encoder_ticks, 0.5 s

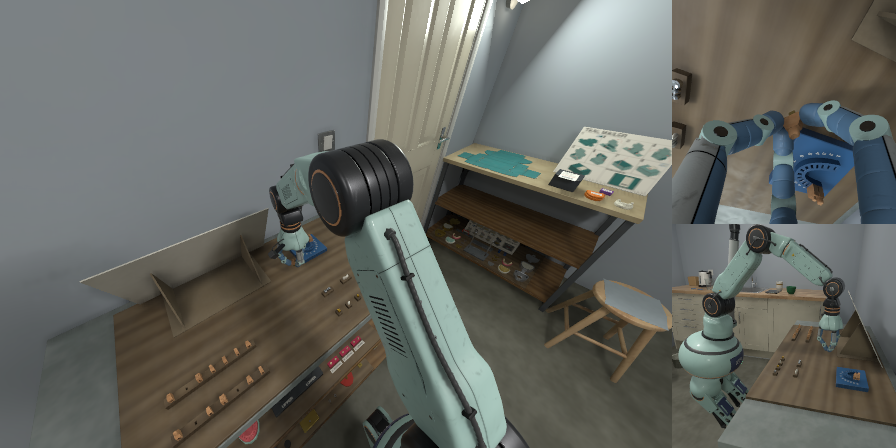R joints 8 26 90 2 54 -2, 518 -74 92, 1 0 -100, 99 -13 1, 11, tips 0 -9 146, 20 12 146, -8 4 146. Torso joints 239. Base. Camera 41 154 650, 60 -51 -61, -64 -77 0
2140,2349,3068,2070,2660,2030,11,0,-9,146,20,12,146,-8,4,146,239,0,0,2048

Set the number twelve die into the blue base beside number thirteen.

2246,2523,2750,2082,2794,1739,8,0,-8,146,18,11,146,-6,4,146,239,0,0,2048
